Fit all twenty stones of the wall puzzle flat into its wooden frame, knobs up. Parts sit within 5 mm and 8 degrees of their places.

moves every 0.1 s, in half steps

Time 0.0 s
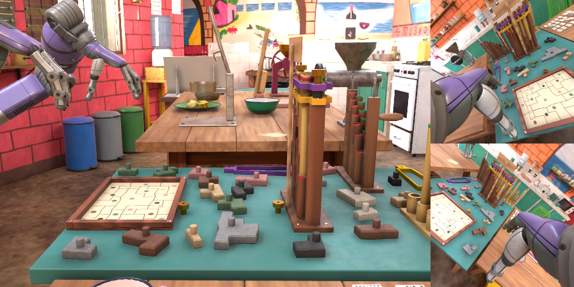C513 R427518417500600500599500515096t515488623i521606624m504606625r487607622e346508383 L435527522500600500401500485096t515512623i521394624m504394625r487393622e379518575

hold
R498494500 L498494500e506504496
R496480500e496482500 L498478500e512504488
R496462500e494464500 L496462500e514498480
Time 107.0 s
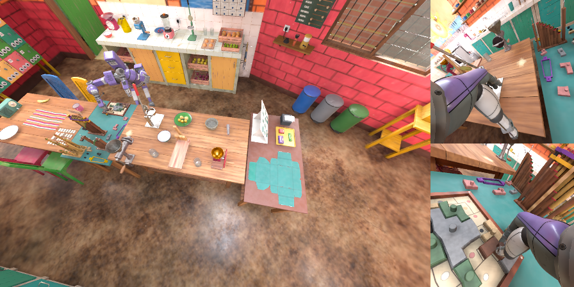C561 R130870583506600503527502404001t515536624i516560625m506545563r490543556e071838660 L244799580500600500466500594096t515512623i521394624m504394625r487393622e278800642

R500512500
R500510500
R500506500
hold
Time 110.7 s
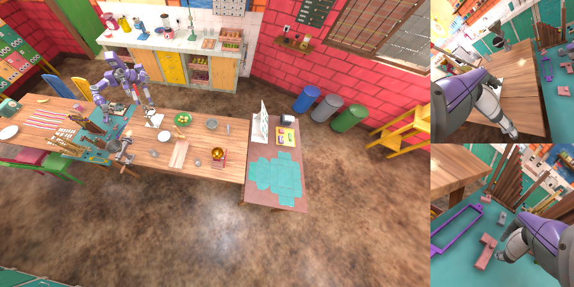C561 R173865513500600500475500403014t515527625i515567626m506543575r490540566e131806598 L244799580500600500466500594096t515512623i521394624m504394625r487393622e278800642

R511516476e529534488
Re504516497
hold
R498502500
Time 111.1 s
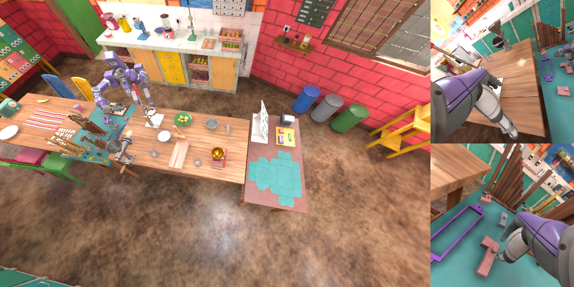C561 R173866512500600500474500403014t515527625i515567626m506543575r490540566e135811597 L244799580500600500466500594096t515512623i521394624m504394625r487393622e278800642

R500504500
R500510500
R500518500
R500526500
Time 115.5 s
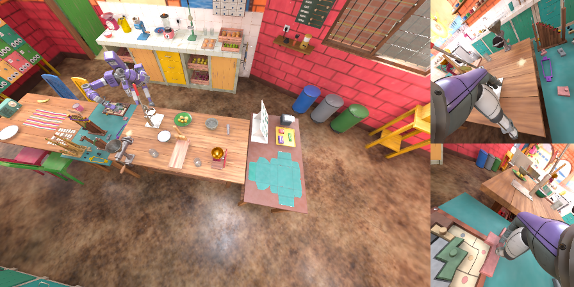C561 R175861565500600499598500482002t515535624i516559626m507545563r490543556e095814615 L244799580500600500466500594096t515512623i521394624m504394625r487393622e278800642

R502534526502476500500e498520500
R501532510e500520498
R500516502502498500500
hold
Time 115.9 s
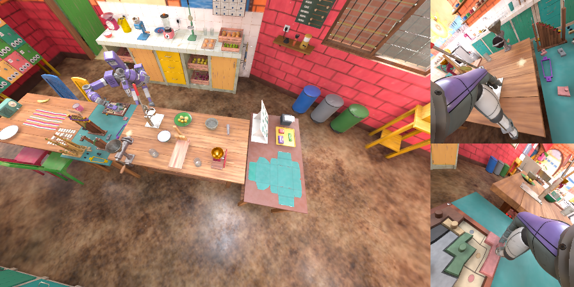C561 R175866567500600500599500489002t515535624i516559626m507545563r490543556e095817615 L244799580500600500466500594096t515512623i521394624m504394625r487393622e278800642

hold
hold
R502500498508500499500
R503504495514498498500
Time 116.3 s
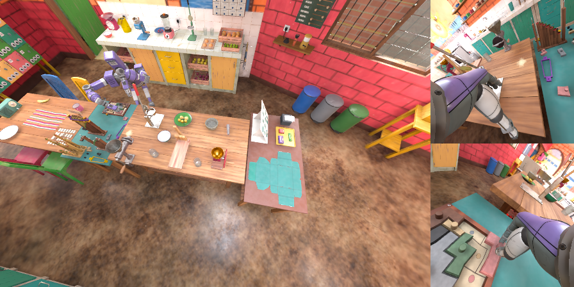C561 R176866567501600504599500489002t515535624i516559626m507545563r490543556e096817614 L244799580500600500466500594096t515512623i521394624m504394625r487393622e278800642

R501508496512498498500
R500508500
R500508502
R500510500
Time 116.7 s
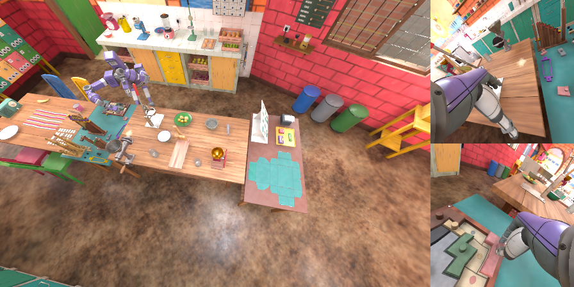C561 R176868567501600507599500490002t515535624i516559626m507545563r490543556e097818613 L244799580500600500466500594096t515512623i521394624m504394625r487393622e278800642

R500512498
R500512500
R500510500
R500508500
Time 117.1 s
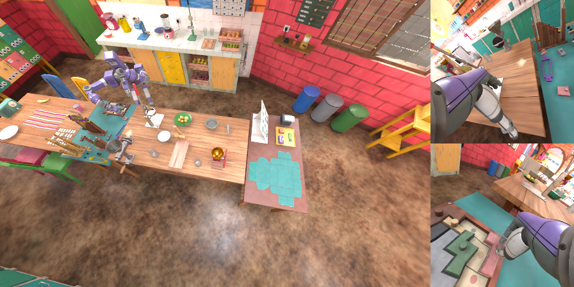C561 R176871567501600507599500490002t515535624i516559626m507545563r490543556e097818613 L244799580500600500466500594096t515512623i521394624m504394625r487393622e278800642

R500508500
R500506500
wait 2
R500500502t501511497i502489497
Rt500504499i500496499
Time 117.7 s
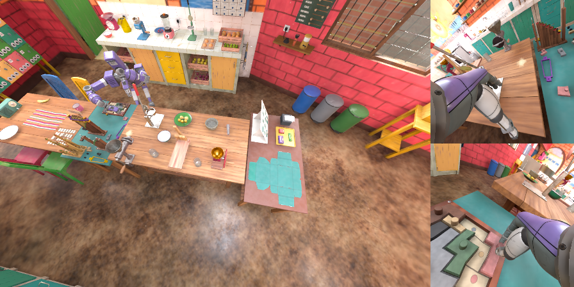C561 R176872567501600507599500490002t515535624i516559626m507545563r490543556e097819613 L244799580500600500466500594096t515512623i521394624m504394625r487393622e278800642

Rt500499500i500501500
Rt500499500
Rt500498500i500502500
Rt500498500i499502500
Rt500496500i499504500
Rt500497500m500500502r500499502
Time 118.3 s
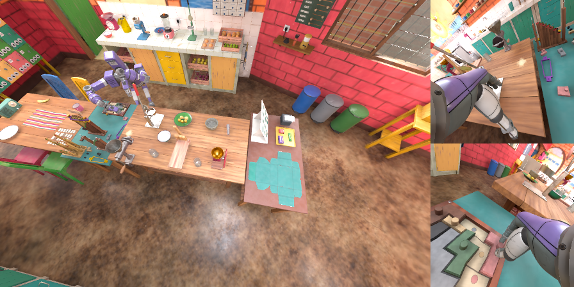C561 R176872567501600507599500490007t515531625i515562626m507545563r490543556e097819613 L244799580500600500466500594096t515512623i521394624m504394625r487393622e278800642

Rr500499505
Ri500500499m500499507r500499505
Rt500501500m500499504r500499505
Rm499499507r500499505
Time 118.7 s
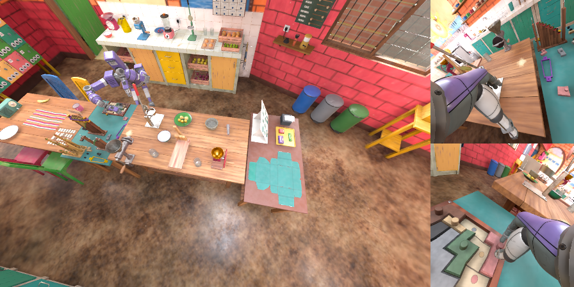C561 R176872567501600507599500490010t515529625i515564625m507544568r490542561e097819613 L244799580500600500466500594096t515512623i521394624m504394625r487393622e278800642

Rm499500505r500499505
Rm500500505
hold
R500498498m500500502
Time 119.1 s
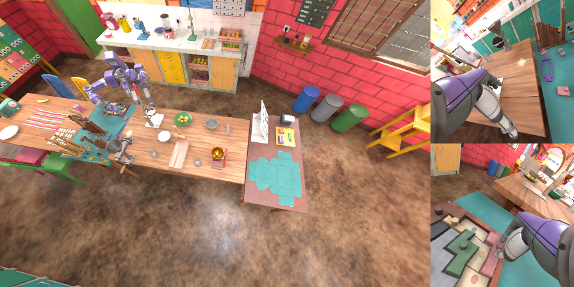C561 R176872567501600507599500490009t515530625i515564625m507543573r490540566e097819613 L244799580500600500466500594096t515512623i521394624m504394625r487393622e278800642

R501480496500498500500
R509458493500494500500t500497499i500502500
R532456469496482501500t500496499i500503500
R556466443494468501500
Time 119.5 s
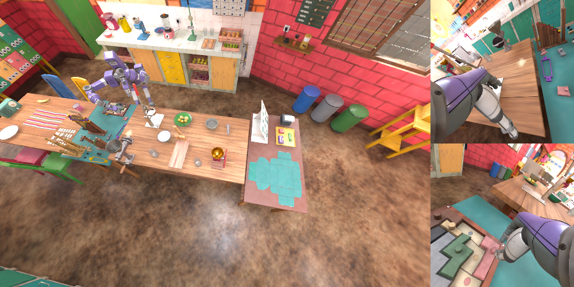C561 R179866564501600506600500496011t515528624i515565625m506543574r490541566e101816610 L244799581500600500466500594096t515512623i521394624m504394625r487393622e278800642

R571484431492462499500t500498500
R569500433492462499500
R551512450494472499500
R536518467494482501500
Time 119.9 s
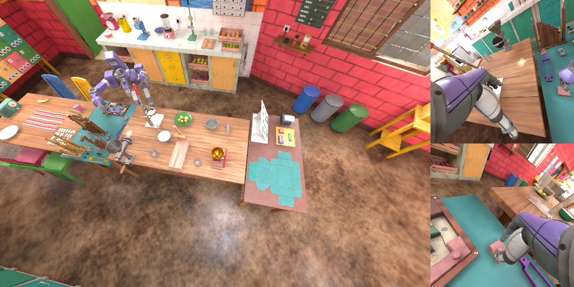C561 R193865551500600502598499522014t515526624i515567625m506543574r490541566e124817598 L244799580500600500466500594096t515512623i521394624m504394625r487393622e278800642

R516516484496492501500
hold
hold
hold
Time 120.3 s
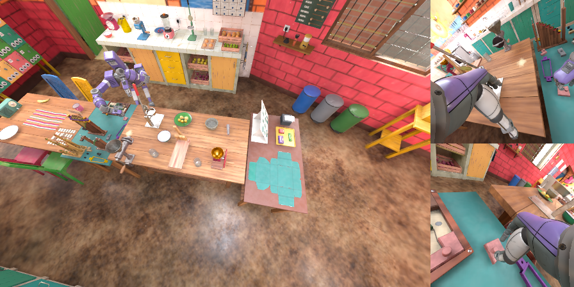C561 R195867549500600500597500525014t515526624i515567625m506543574r490541566e128818597 L244799580500600500466500594096t515512623i521394624m504394625r487393622e278800642

R500510500
R500520500
R498528500
R498526498
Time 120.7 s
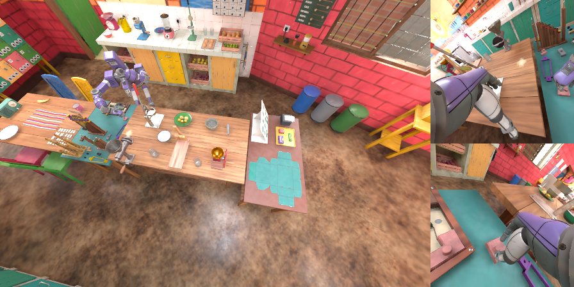C561 R195870549500600500597500525014t515526624i515567625m506543574r490541566e128819597 L244799580500600500466500594096t515512623i521394624m504394625r487393622e278800642

R500522498
R500518500
R500510500
hold
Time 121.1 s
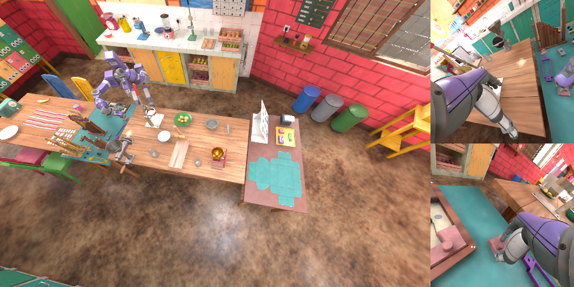C561 R194874549500600500597500525014t515526624i515567625m506543574r490541566e128821597 L244799580500600500466500594096t515512623i521394624m504394625r487393622e278800642

R500500500
Rt501502500i500499500
Rt501505500i500497500
hold
Rt500504500i500497500
Rt500503500i500496500
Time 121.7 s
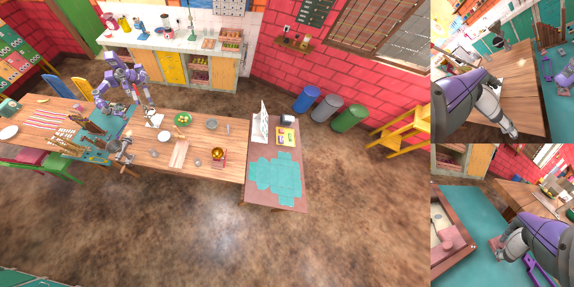C561 R194874549500600500597500525008t516531624i515564625m506543574r490541566e128821597 L244799580500600500466500594096t515512623i521394624m504394625r487393622e278800642

Rt499503500
Rt500503500i500496500
Rt499503500i500496500
Rt500504500i500500501
Rt500502499i500498499
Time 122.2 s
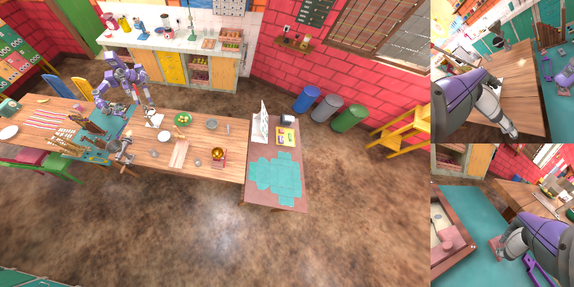C561 R194874549500600500597500525003t515534625i515561626m506543574r490541566e128821597 L244799580500600500466500594096t515512623i521394624m504394625r487393622e278800642

Rt501506498i501493498m500500498r500500499
Rt501510496i502487495m500500497r500500497
Rt501511497
Rt501512496i502488496m500500497r500500497
Rm500500497r500500497
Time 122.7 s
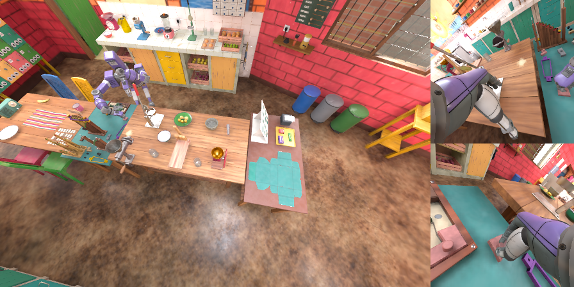C561 R194874549500600500597500525002t515535624i516559625m506544571r490541563e128821597 L244799580500600500466500594096t515512623i521394624m504394625r487393622e278800642

Rm500500497
Rm500500497r500500497
R500496500
R500474500m500500497r500501497
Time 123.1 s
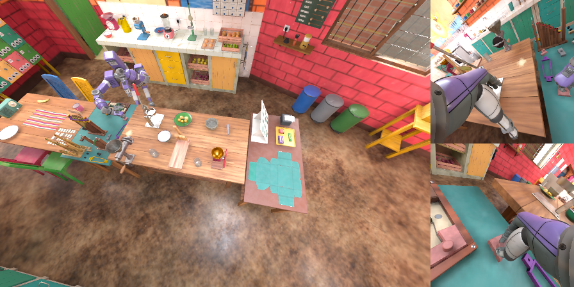C561 R194874549500600500597500525002t515535624i516559625m506544568r490541560e128821597 L244799580500600500466500594096t515512623i521394624m504394625r487393622e278800642

R500448502500502500500
R493432507500518500500m500500497r500501498
R485430510500536500500
R476452516500554500500t502511497m500501497r500501498e424474533
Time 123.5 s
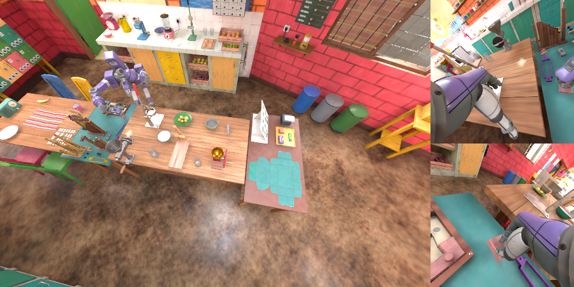C561 R193862550500600500599500512001t515535624i516560625m506544565r490542557e122814599 L244799580500600500466500594096t515512623i521394624m504394625r487393622e278800642

R475480520500564498500
R471496520500568498500
R473496520500568498500
R473498522502570500500
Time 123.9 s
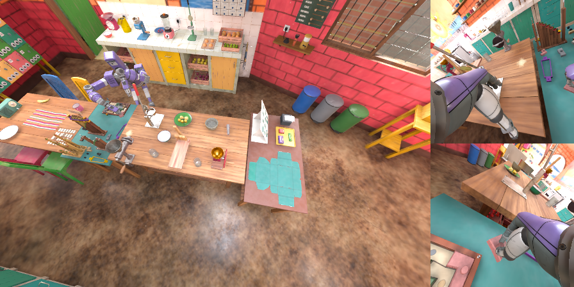C561 R188859553500600499596500471002t515535624i516560625m506545563r490543556e106810607 L244799580500600500466500594096t515512623i521394624m504394625r487393622e278800642

R473498522502570500500e460482532
R473498522502572500500e468490527
R471498520500572500500e477488522
R472498518500570500500
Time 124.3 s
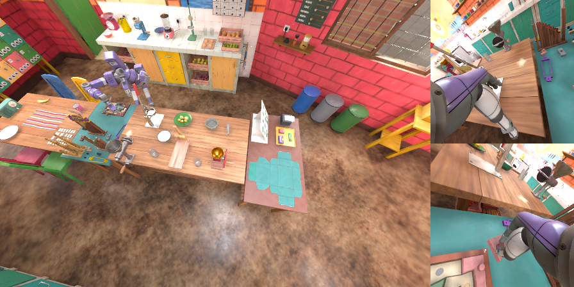C561 R181860559500600500564500423002t515535624i516560625m506545563r490543556e099807613 L244799580500600500466500594096t515512623i521394624m504394625r487393622e278800642

R472498518500570498500
R473500520500570500500
R473498520500570500500
R473496520500570500500e519490489
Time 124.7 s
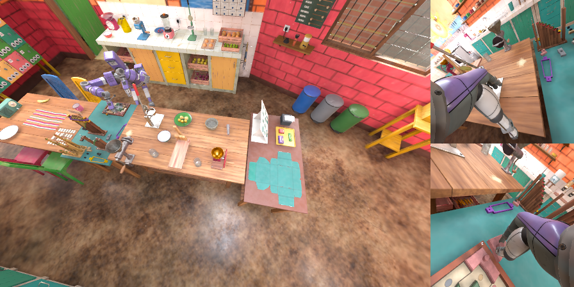C561 R175860562500600500525500403002t515535624i516560625m506545563r490543556e099804614 L244799580500600500466500594096t515512623i521394624m504394625r487393622e278800642

R473498520500570500500
R473500520502570502500
R473498520502570502500
R473498520500570502500
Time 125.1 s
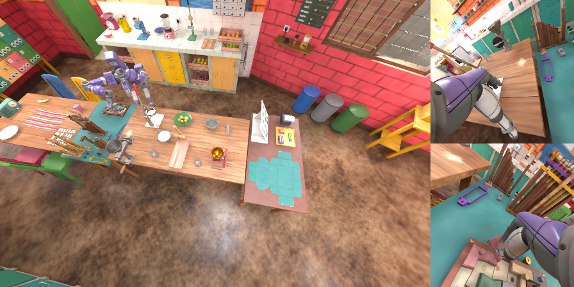C561 R169859566501600500474500404002t515535624i516560625m506545563r490543556e104801611 L244799580500600500466500594096t515512623i521394624m504394625r487393622e278800642

R473500520500570500500
R473500522502572500500
R473500522502570502500
R475506520502564502500e533480489
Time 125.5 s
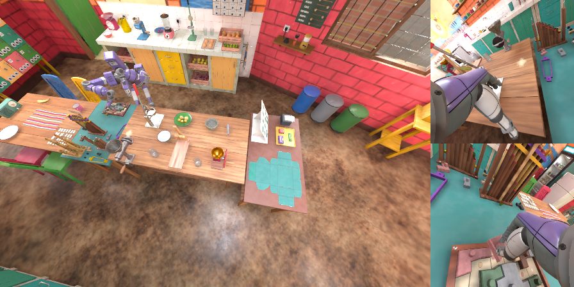C561 R163859570501600499430500429002t515535624i516560625m506545563r490543556e110798609 L244799580500600500466500594096t515512623i521394624m504394625r487393622e278800642

R478516515502556502500e529474494
R485528510500536500500e523490493
R493534505500518500500e513504492
R498524502e507510493
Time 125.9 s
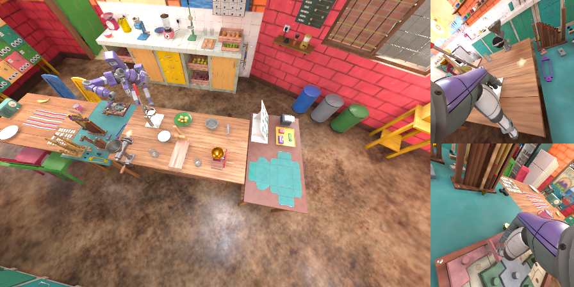C561 R159864573500600499410500456002t515535624i516560625m506545563r490543556e114796607 L244799580500600500466500594096t515512623i521394624m504394625r487393622e278800642

R500508502e504502497
Re502500500
R500498500
R500500500500500502500
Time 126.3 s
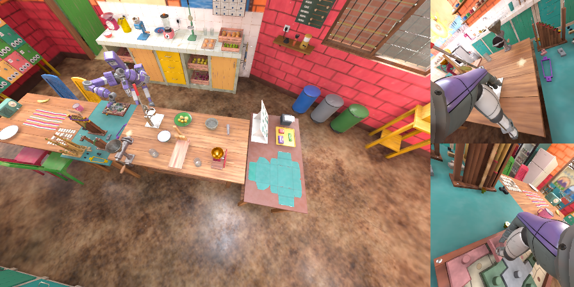C561 R159866574500600500410500457002t515535624i516560625m506545563r490543556e114796607 L244799580500600500466500594096t515512623i521394624m504394625r487393622e278800642

R502500500505498507500
R504504499508498513500
R504508499505498509500
R502510500
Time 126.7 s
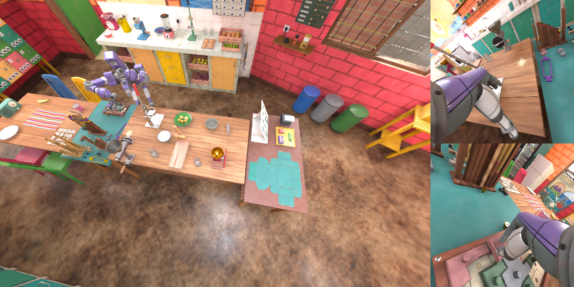C561 R160867573494600503410496456002t515535624i516560625m506545563r490543556e118796605 L244799580500600500466500594096t515512623i521394624m504394625r487393622e278800642

R500510500
R500510500
R500510500
R500510500
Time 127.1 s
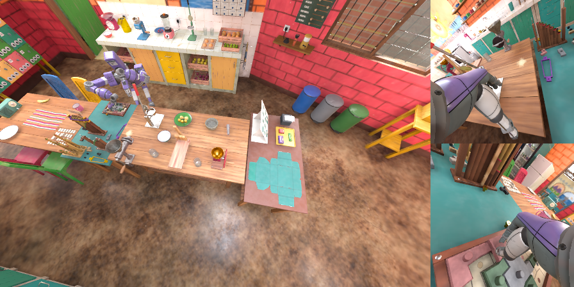C561 R159870573494600503410496456002t515535624i516560625m506545563r490543556e119797605 L244799580500600500466500594096t515512623i521394624m504394625r487393622e278800642

R500510500
R500510500
R500510500
hold
